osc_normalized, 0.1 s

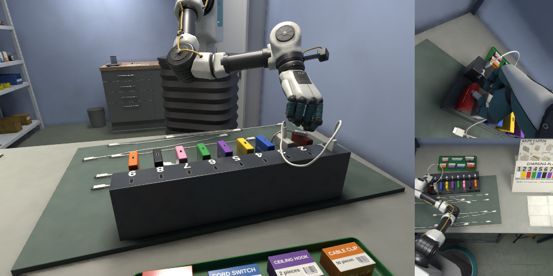R 425 -587 136, -6 -4 -100, 52 -85 0, 9, tips 18 30 107, 18 63 108, 6 43 74, -10 40 66, -21 39 60. Base. Camera 385 -1169 347, -29 87 -39, 95 31 -2

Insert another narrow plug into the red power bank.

[-0.003, 0.001, 0.001, 0.017, -0.030, -0.077, 0.81, 0.000, 0.000, 0.000, 0.000, 0.000, 0.000, 0.000, 0.000, 0.000, 0.000, 0.000, 0.000, 0.000, 0.000, 0.000, 0.000, 0.000, 0.000]
